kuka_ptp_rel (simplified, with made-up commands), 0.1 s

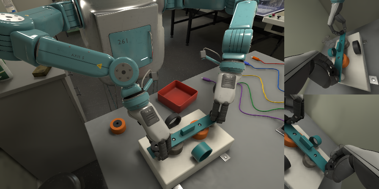R joints 104 30 -112 91 64 -53 66, 581 -126 117, -1 -1 -100, 99 14 -1, 22, tips 15 29 123, 21 67 124, 4 65 124. L joints 99 33 -104 87 86 -43 14, 565 98 119, 0 1 -100, -73 69 1, 23, tips 15 -28 124, 21 -67 125, 4 -66 124. Torso joints 386. Base. Camera 796 -241 523, -70 28 -66, 42 91 -6

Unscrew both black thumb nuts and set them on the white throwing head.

R: PTP_REL {A1 -0.82, A2 1.15, A3 0.91, A4 -1.59, A5 5.91, A6 3.48, A7 -13.03}
R: GRIP(7.4)
L: PTP_REL {A1 0.59, A2 -0.95, A3 -0.65, A4 1.81, A5 -6.45, A6 -3.53, A7 13.04}
L: GRIP(8.5)
